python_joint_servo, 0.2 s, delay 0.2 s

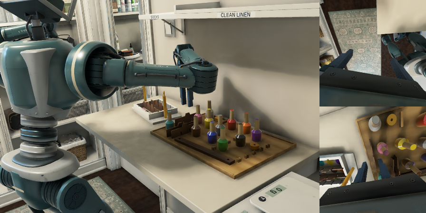R joints 74 61 -70 105 -97 98 66, 445 -306 94, 0 -1 -100, -40 -92 1, 32. L joints 145 74 -119 133 -63 98 -162, 290 282 231, 0 0 -100, -64 -77 0, 110. Torso joints 403. Base. Camera -594 -876 483, 78 53 -32, 54 -84 -8
right.servo_j([1.285, 1.063, -1.227, 1.835, -1.685, 1.703, 1.152])
right.gripper.move(0.032)
left.servo_j([2.533, 1.290, -2.077, 2.329, -1.102, 1.715, -2.824])
left.gripper.move(0.110)
torso.move(0.403)
base.move(0.000, 0.000, 0.000)

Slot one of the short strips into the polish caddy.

right.servo_j([1.248, 1.073, -1.241, 1.843, -1.710, 1.662, 1.159])
right.gripper.move(0.019)
